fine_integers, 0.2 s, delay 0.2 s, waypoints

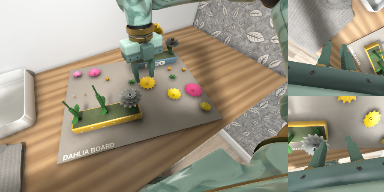R 460 -149 942, -17 -1 -98, 5 -100 0, 43. L 380 343 1031, 0 0 -100, 61 -79 0, 21. Base. Head -24 54. Camera 195 -30 1226, 54 -24 -81, -41 -91 0
46016,-14861,94244,31275,812,-2739,4286,38031,34251,103070,29737,10073,34,2134,0,0,0,-4188,9423

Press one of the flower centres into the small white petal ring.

50518,-28151,89410,31217,-4073,-1483,3386,38053,34222,103118,29743,10076,37,2134,11,9,-3,-4162,9408
